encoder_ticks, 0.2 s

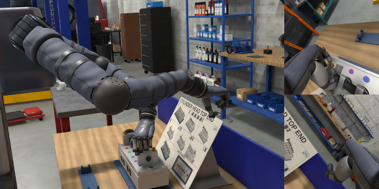R joints 45 51 -55 92 33 -36 27, 666 -276 1093, 38 -4 -92, 87 34 35, 12, tips 17 28 107, 17 66 108, 6 43 74, -9 40 66, -21 39 59. L joints 59 1 -94 60 102 -60 -80, 414 -113 922, 1 1 -100, 63 78 1, 8, tips 18 -31 106, 18 -63 107, 7 -44 71, -10 -40 62, -21 -39 57. Torso joints 901. Base. Camera 54 -1274 1452, 30 92 -23, 95 -32 -5
2563,2631,1424,3099,2418,1634,2351,12,17,28,107,17,66,108,6,43,74,-9,40,66,-21,39,59,2714,2060,973,2735,3208,1367,1134,8,18,-31,106,18,-63,107,7,-44,71,-10,-40,62,-21,-39,57,901,0,0,2048

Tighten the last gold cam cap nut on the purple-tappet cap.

2563,2632,1424,3097,2421,1637,2350,12,17,28,107,17,66,108,6,43,74,-10,40,66,-21,39,59,2712,2137,944,2874,3095,1550,1456,8,17,-30,106,17,-63,108,7,-44,73,-10,-40,64,-21,-39,58,901,0,0,2048
